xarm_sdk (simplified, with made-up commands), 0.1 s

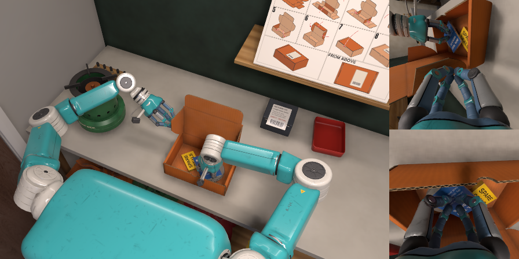R 422 -45 911, 23 13 -97, 68 69 25, 15, tips 0 -15 123, 13 0 123, 0 13 123, -13 0 123. L 491 131 1002, -6 -81 -58, -65 47 -59, 5, tips 0 9 123, 9 0 124, 0 -9 124, -9 0 123. Base. Camera -163 -227 1945, 56 23 -80, 39 -92 1
right.set_servo_cartesian([422.2, -45.3, 910.8, 165.4, 4.0, 134.0])
right.set_gripper_position(101)
right.move_thumb(0.0, -15.0, 123.0)
right.move_index(12.9, 0.0, 123.2)
right.move_middle(0.0, 13.4, 122.9)
right.move_ring(-13.3, 0.0, 122.9)
left.set_servo_cartesian([491.3, 131.1, 1002.4, -134.5, -33.9, -155.2])
left.set_gripper_position(32)
left.move_thumb(0.0, 9.1, 123.2)
left.move_index(9.2, 0.0, 123.8)
left.move_middle(0.0, -9.0, 123.6)
left.move_ring(-9.2, 0.0, 123.1)
base.move(0.0, 0.0, 0.0)

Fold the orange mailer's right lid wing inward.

right.set_servo_cartesian([426.6, -45.2, 900.9, 165.4, 4.1, 134.0])
right.set_gripper_position(130)
right.move_thumb(0.0, -19.5, 125.9)
right.move_index(13.0, 0.0, 122.8)
right.move_middle(0.0, 13.4, 123.2)
right.move_ring(-13.4, 0.0, 123.3)
left.set_servo_cartesian([492.1, 131.1, 1002.0, -134.5, -33.9, -155.2])
left.set_gripper_position(26)
left.move_index(8.9, 0.0, 123.7)
left.move_middle(0.0, -8.4, 123.5)
left.move_ring(-8.6, 0.0, 123.6)
base.move(0.1, 0.0, 0.0)
